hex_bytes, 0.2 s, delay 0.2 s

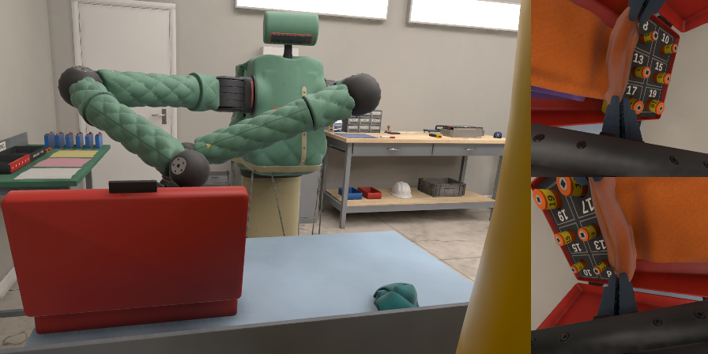R -253 368 811, -45 87 -18, 85 48 19, 3. L -280 368 934, -40 83 -38, -85 -49 -18, 3. Base. Camera 504, 1 22 97, 100 -4 0

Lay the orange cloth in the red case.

7EA9127F57C37CF80CFDC8156F17FD833818812FDD800800800
